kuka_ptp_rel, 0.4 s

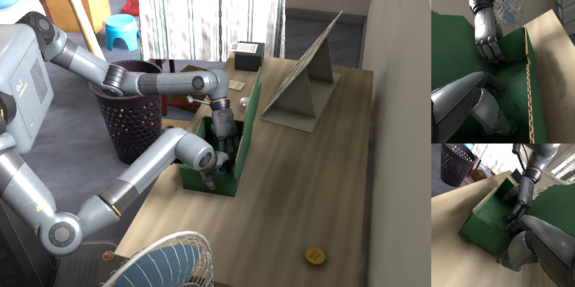R joints 30 34 -33 102 54 -69 -26, 587 -85 41, 13 -6 -99, 38 93 -1, 18, tips 17 30 122, 25 63 124, 6 65 124, -14 66 120. L joints 36 19 -22 82 58 -79 -44, 616 75 18, 1 0 -100, -27 96 -1, 71, tips 16 -2 123, 27 -90 125, 6 -89 124, -16 -90 121. Torso joints 646. Base. Camera 565 -964 926, 2 76 -64, 100 -4 -2

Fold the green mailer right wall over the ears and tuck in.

R: PTP_REL {A1 -0.07, A2 0.42, A3 -0.21, A4 0.12, A5 -0.20, A6 -0.17, A7 -0.49}
R: GRIP(0.2)
R: SET_thumb({thumb_x -0.5, thumb_y 5.2, thumb_z -1.3})
R: SET_index({index_x -0.2, index_y -4.9, index_z -0.9})
R: SET_middle({middle_x 0.0, middle_y -3.9, middle_z -1.1})
R: SET_ring({ring_x 0.1, ring_y -1.6, ring_z -0.6})
L: PTP_REL {A1 0.04, A2 -0.11, A3 -0.11, A4 0.00, A5 -0.11, A6 0.05, A7 0.13}
L: GRIP(69.4)
SET_base({forward 0.0, left 0.0, turn_left 0.05})
